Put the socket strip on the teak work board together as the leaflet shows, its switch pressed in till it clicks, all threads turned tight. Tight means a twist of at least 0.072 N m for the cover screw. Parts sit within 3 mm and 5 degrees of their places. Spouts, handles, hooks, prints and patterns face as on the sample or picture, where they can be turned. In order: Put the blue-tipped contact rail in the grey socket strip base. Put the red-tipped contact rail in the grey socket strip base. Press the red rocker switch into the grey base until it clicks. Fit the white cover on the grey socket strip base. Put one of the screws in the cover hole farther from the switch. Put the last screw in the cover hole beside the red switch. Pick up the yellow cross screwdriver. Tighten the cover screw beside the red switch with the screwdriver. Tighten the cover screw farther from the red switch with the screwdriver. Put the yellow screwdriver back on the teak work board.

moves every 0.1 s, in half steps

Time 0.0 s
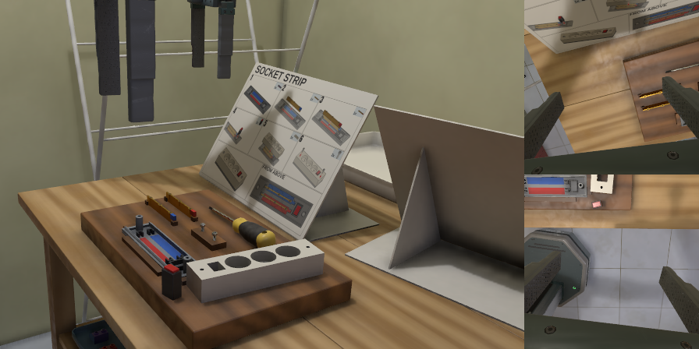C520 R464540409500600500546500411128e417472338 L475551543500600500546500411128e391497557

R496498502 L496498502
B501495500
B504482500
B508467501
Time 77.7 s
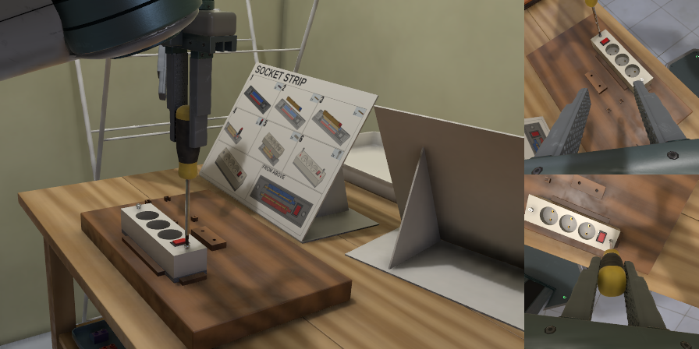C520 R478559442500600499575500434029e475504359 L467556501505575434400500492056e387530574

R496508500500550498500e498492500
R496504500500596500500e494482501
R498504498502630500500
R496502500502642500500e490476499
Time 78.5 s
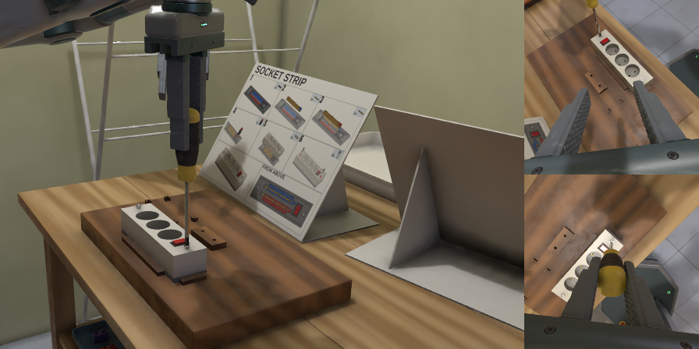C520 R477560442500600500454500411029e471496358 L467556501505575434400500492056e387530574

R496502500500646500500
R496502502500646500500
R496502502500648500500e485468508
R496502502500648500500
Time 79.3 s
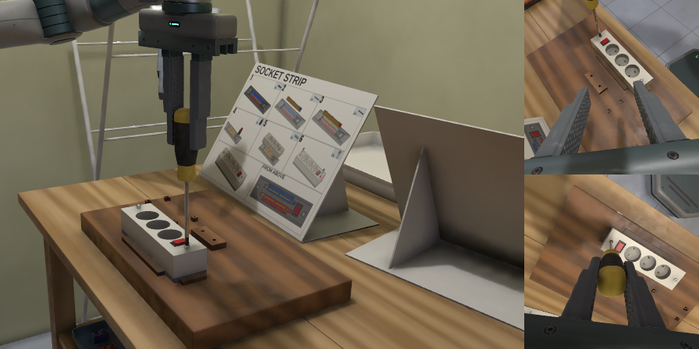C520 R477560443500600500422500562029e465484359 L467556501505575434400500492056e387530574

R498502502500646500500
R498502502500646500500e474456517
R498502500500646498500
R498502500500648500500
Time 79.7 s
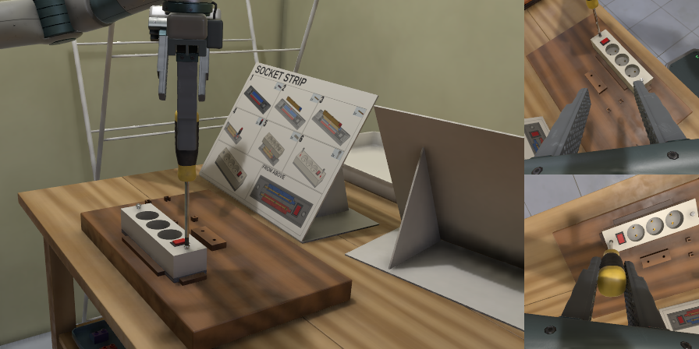C520 R477560443500600499498501600029e460476361 L467556501505575434400500492056e387531574

R500502500502648500500e469454523
R500502500502638500500
R498496500500598500500
R498490500500542500500e502500504
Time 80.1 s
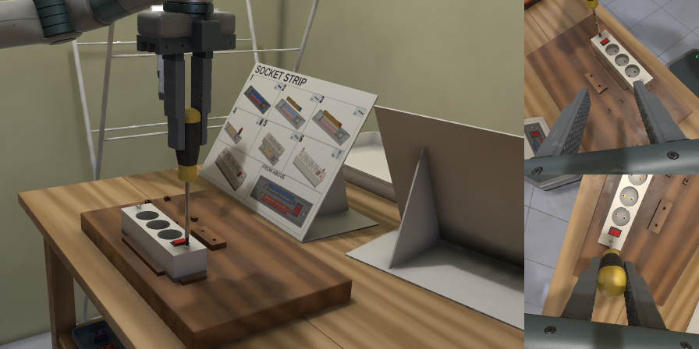C520 R477560443500600500571500570029e455468364 L467556501505575434400500492056e387530574

R498488500500470500500e525532489
R498490500500412500500
R496496498500374500500
R496498500500360500500
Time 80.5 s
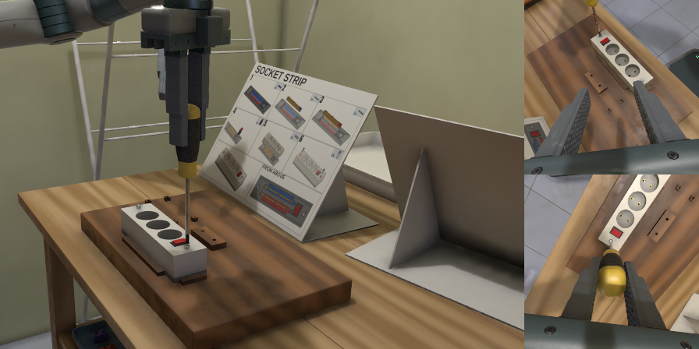C520 R477559443500600500541500591029e459474362 L467556501505575434400500492056e387530574

R496498500500356500500e533550490
R496498500500354500500
R496498500500354500500e527542495
R496498498500354500500
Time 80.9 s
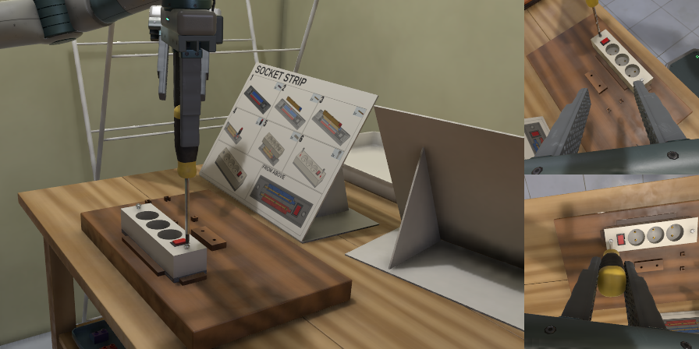C520 R477559443500600500456500590029e464482359 L467556501505575434400500492056e387530574

R496498498500354502500
R496498498500354502500e522542499
R498498498500354500500
R498498498500354500500
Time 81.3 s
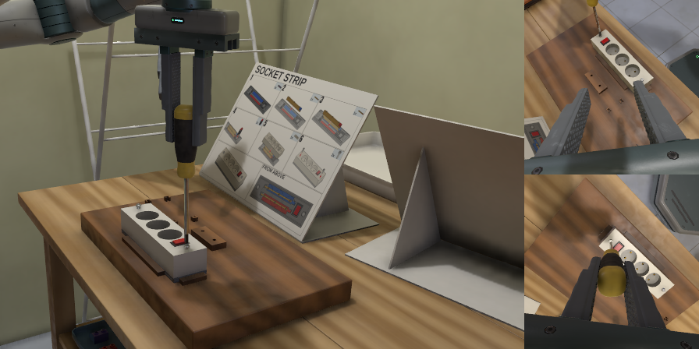C520 R477559443500600500403500524029e468489358 L467556501505575434400500492056e387530574

R498498498500354500500e520536502
R498498500500356500500
R498498500500360500500e509518505
R498498500500366500500
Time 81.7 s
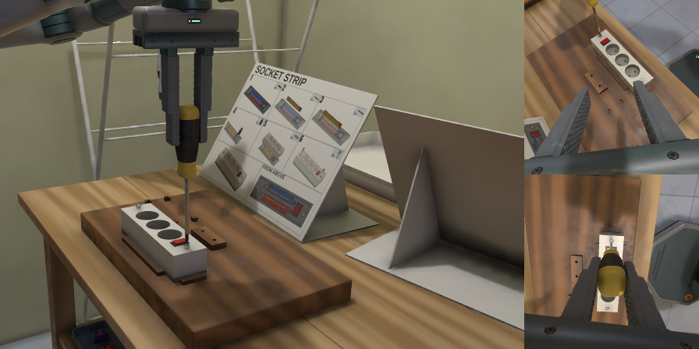C520 R477559442500600500414500450029e471495358 L467556501505575434400500492056e387530574

R498498500498366500500e509520505
R498498500498362500500
R500498498498358500500e515530506
R500498500500356500500
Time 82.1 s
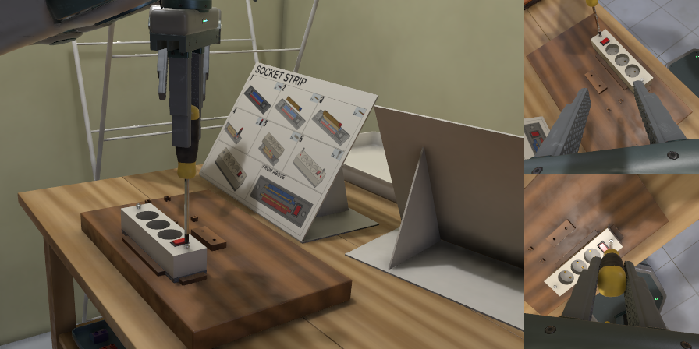C520 R477559442500600500489500401029e472499358 L467556501505575434400500492056e387530574

R500498500500354500500e513530506
R498498502500354500500
R498498500498384500500
R498498500500432500500
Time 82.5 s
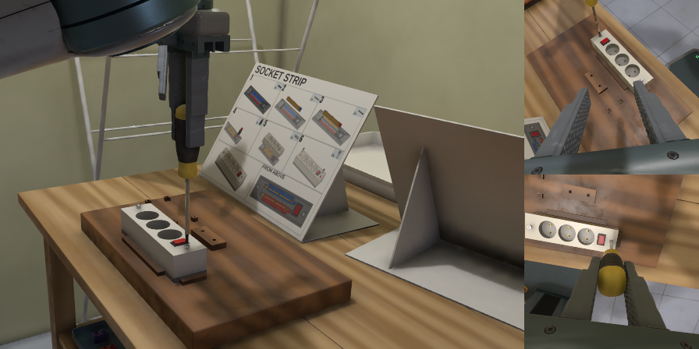C520 R477559442500600500567500425029e475504358 L467556501505575434400500492056e387530574

R498498500
R498498500500494500500
hold
hold
R496498500
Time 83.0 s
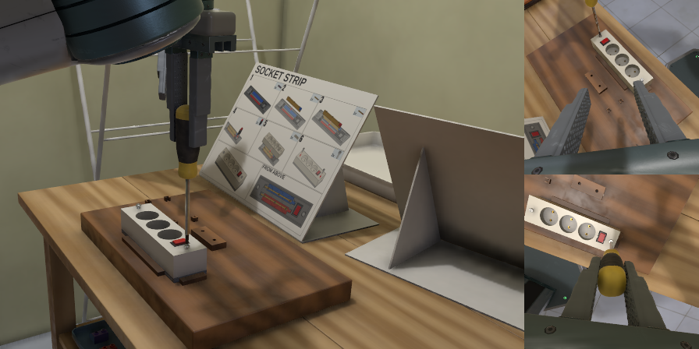C520 R477559442500600500575500434029e475505359 L467556501505575434400500492056e387530574

hold
R496502500
R496508500
R496510500500530500500e500498500
R496506500500578500500e496486502
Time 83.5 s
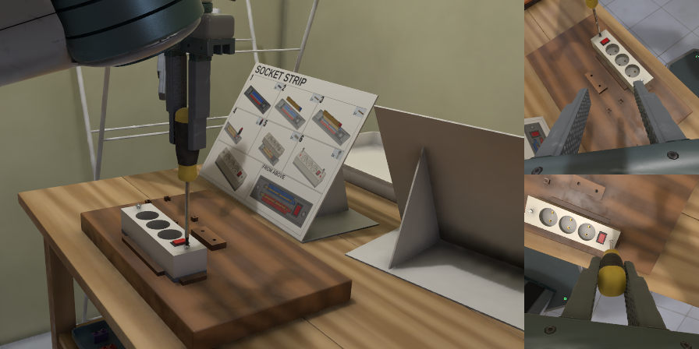C520 R477560442500600500572500431029e475505358 L467556501505575434400500492056e387530574

R496502500500618500500
R496502500500640500500e490474499
R496502500500646500500
R496502500502648500500
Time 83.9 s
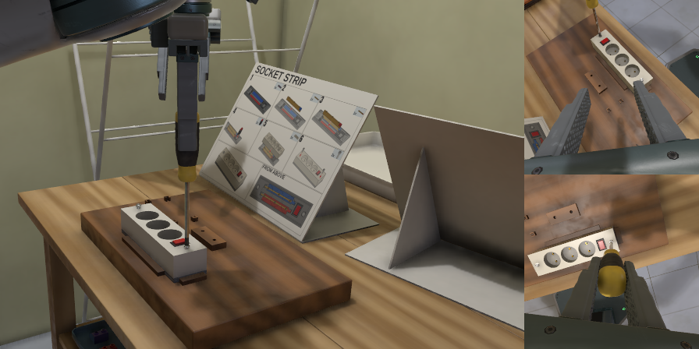C520 R477560442501600500505500400029e473501358 L467556501505575434400500492056e387530574

R496502500502646500500e490474503
R496502500502646500500
R496502502500646500500e485464504
R496502502500648500500
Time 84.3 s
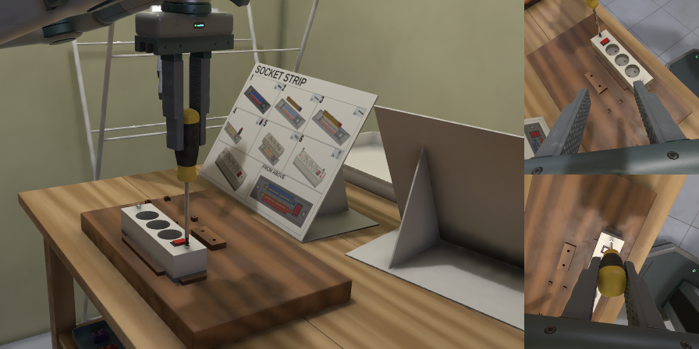C520 R477560442500600500426500432029e471495358 L467556501505575434400500492056e387530574

R496502502500648500500
R496502502502648500500e485468504
R496502502502648500500
R496502502502648500500
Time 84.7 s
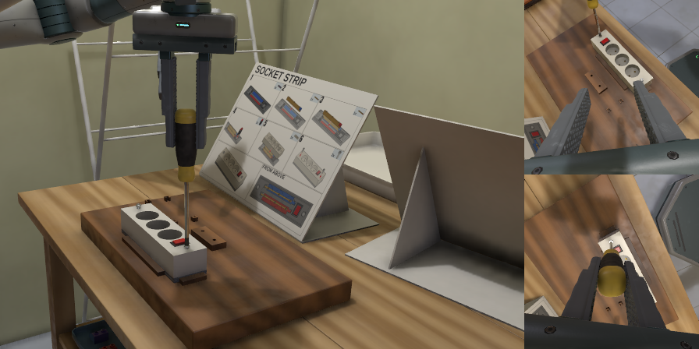C520 R477560443500600499401500514029e468489358 L467556501505575434400500492056e387530574

R498502502502646500500e483466510
R498502502502646500500
R498502502502646500500e479460512
R498502502502648500500
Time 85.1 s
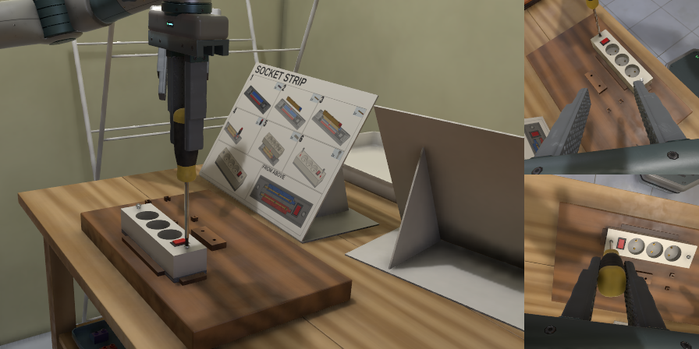C520 R477560443500600500448500585029e464482359 L467556501505575434400500492056e387530574

R498502502500648500500e476458517
R500502500502648500500
R498502500502648500500e471456521
R498502500502646500500
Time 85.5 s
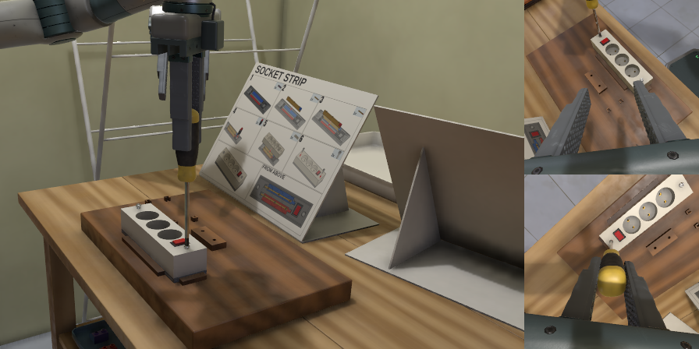C520 R477560443500600500533500594029e459475361 L467556501505575434400500492056e387530574

R498498500500616500500
R498490500500568500500e491484511
R498488500500498500500e515520496
R498488500500434500500
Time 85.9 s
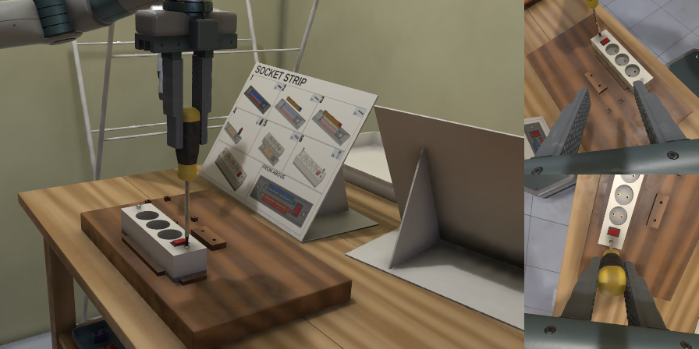C520 R477560443500600500574500567029e457471363 L467556501505575434400500492056e387530574

R496494500500386500500
R496498500500364500500
R496498500500356500500
R496498500500356500500e529546493
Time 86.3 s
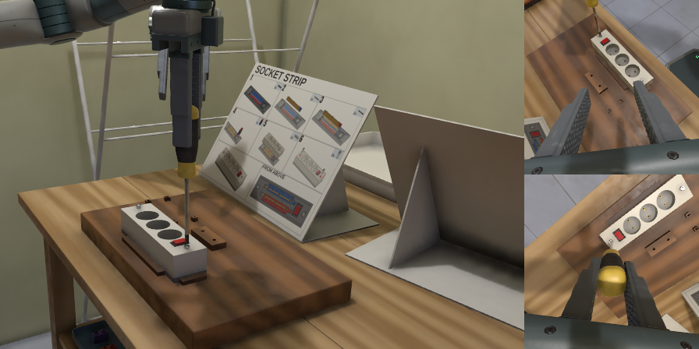C520 R477559443500600500508500600029e462480360 L467556501505575434400500492056e387530574

R496498500500356500500
R496498500500354502500e524540499
R496498498500354500500
R496498498500354500500
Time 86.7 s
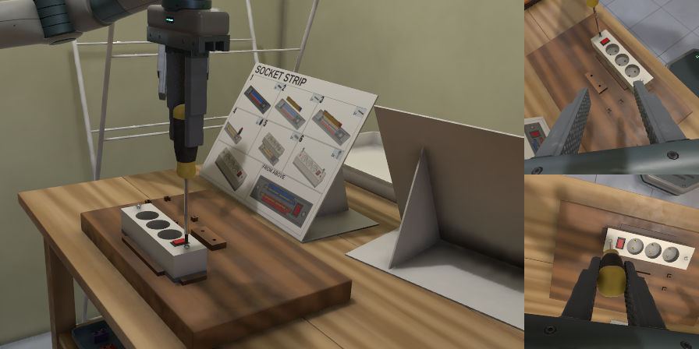C520 R477559443500600500428500569029e466487359 L467556501505575434400500492056e387530574

R496498498500354500500e522540501
R498498498500354500500
R498498500500358500500e518532504
R498498498500364500500e512524503
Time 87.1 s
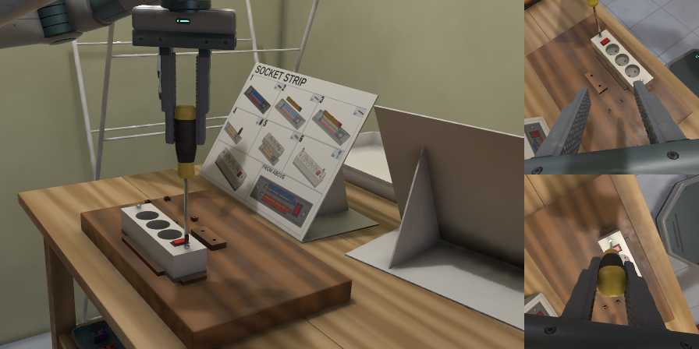C520 R477559443500600500401500489029e470493358 L467556501505575434400500492056e387530574

R498498498498368500500e509518505
R498498498498364500500
R498498500498360500500e513526506
R498498500500356500500
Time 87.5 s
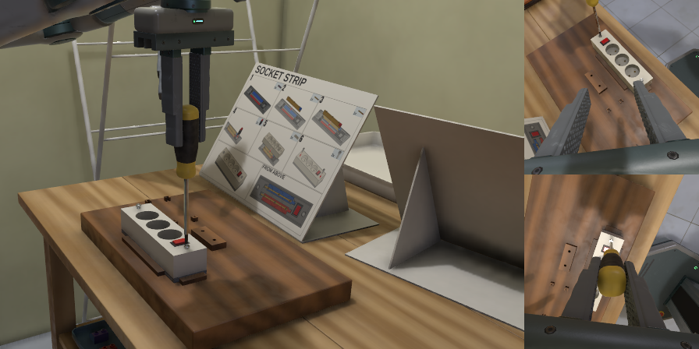C520 R477559442500600500440500420029e472497358 L467556501505575434400500492056e387530574

R500498500500354500500
R498498500500354500500e513530506
R500498500498354500500
R498498500498354500500
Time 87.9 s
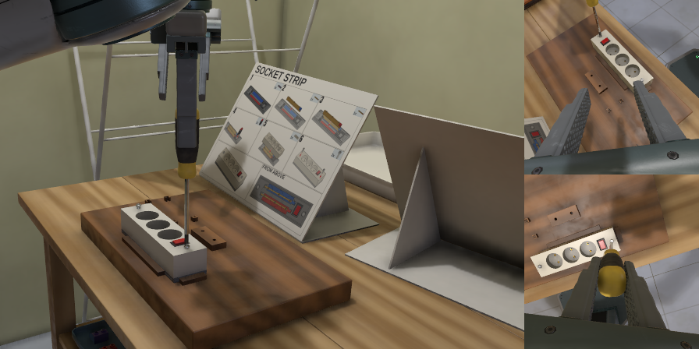C520 R477559442500600500523500403029e474502358 L467556501505575434400500492056e387530574

R498498500498368500500e513528510
R498498500500412500500
R498498500500458500500
R498498500
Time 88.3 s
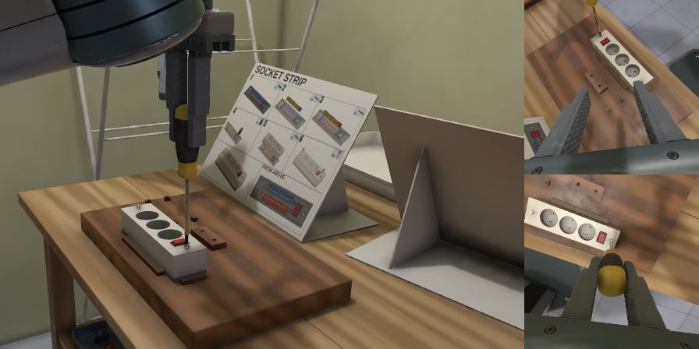C520 R477559442500600500574500433029e475506359 L467556501505575434400500492056e387530574

hold
hold
R498504500
R498510500500508500500
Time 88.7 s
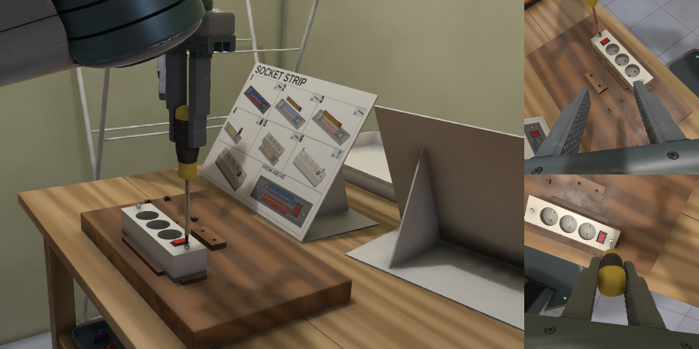C520 R477560442500600500575500434029e475506359 L467556501505575434400500492056e387530574

R498510500500548500500
R496504500500594500500e494484499
R496502500500630500500
R496502500500644500500
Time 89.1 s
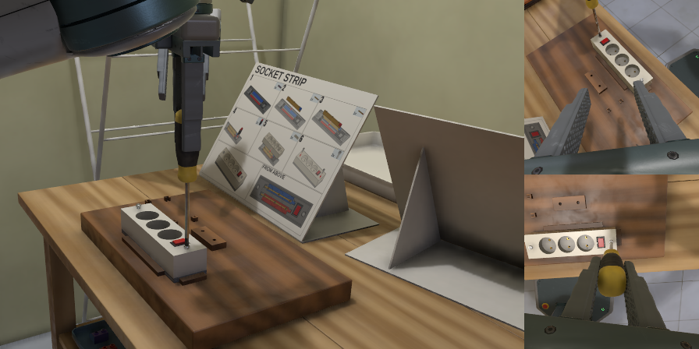C520 R477561442500600500529500404029e474504358 L467556501505575434400500492056e387530574

R496502500500646500500e490474499
R496502500500646500500
R496502500500646500500
R496502500500646500500e488470501
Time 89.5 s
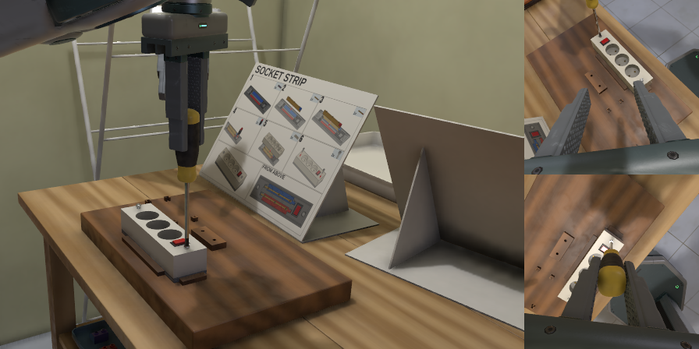C520 R477561442500600500445500417029e472499358 L467556501505575434400500492056e387530574

R496502500500648500500
R496502500500648498500
R496502500500646498500e487470505
R496502500500646500500
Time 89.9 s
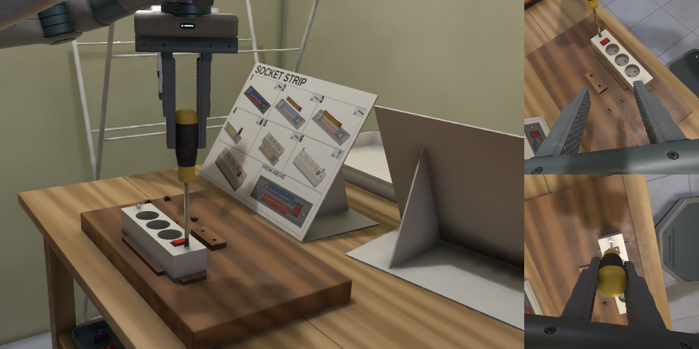C520 R477561442500600499400500490029e470493358 L467556501505575434400500492056e387530574

R498502500502646500500e483464506
R498502502500646500500
R498502502500646500500
R498502502500646500500e483464512
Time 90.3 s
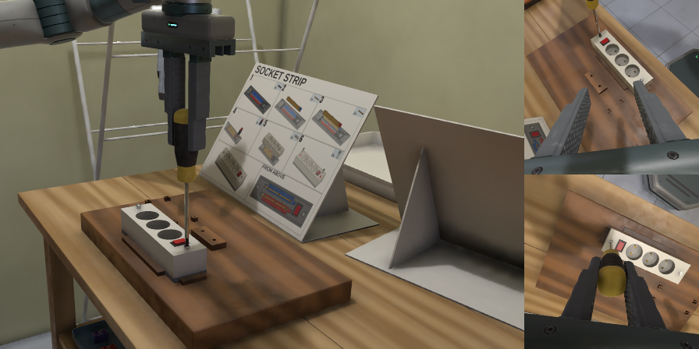C520 R477561443500600499429500571029e467487359 L467556501505575434400500492056e387530574

R498502500500648500500
R498502500500648500500
R498502500500646500500e476458515
R498502500500646500500
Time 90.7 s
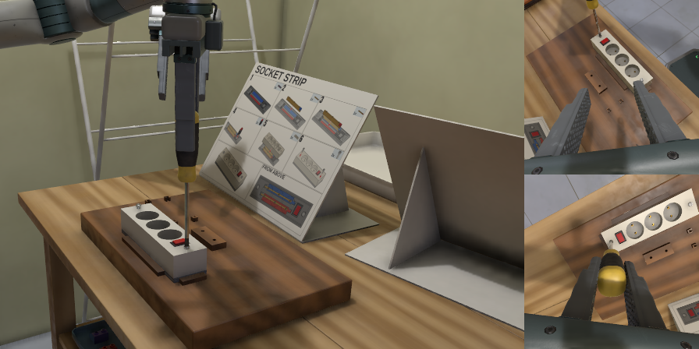C520 R477561443500600500510500600029e463480360 L467556501505575434400500492056e387530574

R498502500500646500500
R498500500500638500500
R498494500500598500500
R498490500500544500500e500498504
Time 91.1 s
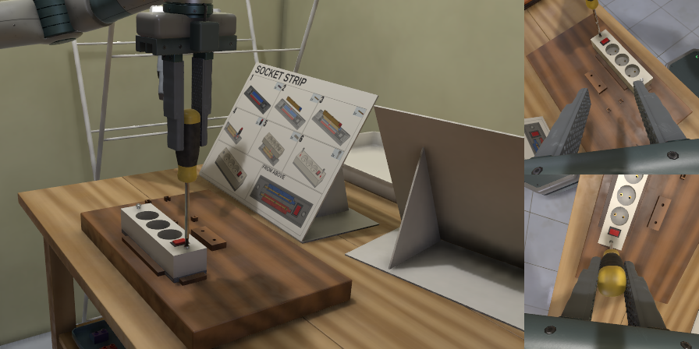C520 R477561443500600500574500568029e458473362 L467556501505575434400500492056e387530574

R496488500500470500500e519528494
R496490500500410500500
R498496500500374500500
R498498500500360500500
